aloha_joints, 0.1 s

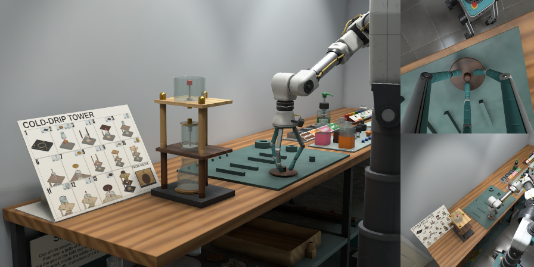R joints 62 66 -106 123 55 -64 39, 387 -301 36, 0 0 -100, 88 47 0, 34, tips 0 -23 199, 20 12 200, -20 12 199. Torso joints 528. Base. Camera -185 1524 518, 43 -88 -19, -90 -44 0
[1.088, 1.159, -1.852, 2.143, 0.958, -1.110, 0.676, 0.19, 0.000, -0.023, 0.199, 0.020, 0.012, 0.200, -0.020, 0.012, 0.199, 0.528, 0.000, 0.000, 0.000]

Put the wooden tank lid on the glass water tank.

[1.088, 1.159, -1.852, 2.144, 0.958, -1.110, 0.676, 0.13, 0.000, -0.018, 0.199, 0.015, 0.009, 0.200, -0.016, 0.009, 0.199, 0.528, 0.000, 0.000, 0.000]
